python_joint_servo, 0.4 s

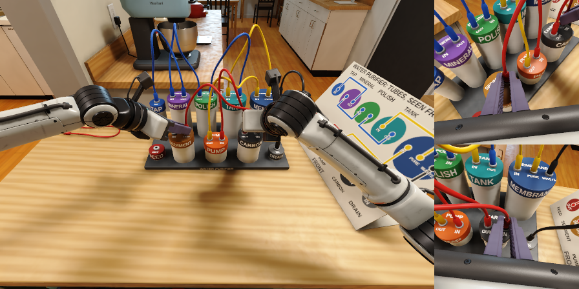R joints 52 24 -50 105 19 -89 52, 619 -122 146, 74 0 -68, 0 -100 0, 12. L joints 81 46 -88 99 68 -40 20, 619 99 138, 58 -48 -66, -65 -76 -1, 12. Torso joints 376. Base. Head 0 43. Camera 149 0 511, 73 0 -68, 0 -100 0
right.servo_j([0.915, 0.419, -0.879, 1.834, 0.335, -1.561, 0.902])
right.gripper.move(0.012)
left.servo_j([1.421, 0.801, -1.538, 1.727, 1.187, -0.698, 0.351])
left.gripper.move(0.012)
torso.move(0.376)
base.move(0.000, 0.000, 0.000)
head.move(0.001, 0.751)

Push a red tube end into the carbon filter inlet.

right.servo_j([0.883, 0.420, -0.891, 1.808, 0.324, -1.524, 0.905])
right.gripper.move(0.000)
left.servo_j([1.441, 0.786, -1.535, 1.713, 1.231, -0.748, 0.332])
left.gripper.move(0.000)
torso.move(0.375)
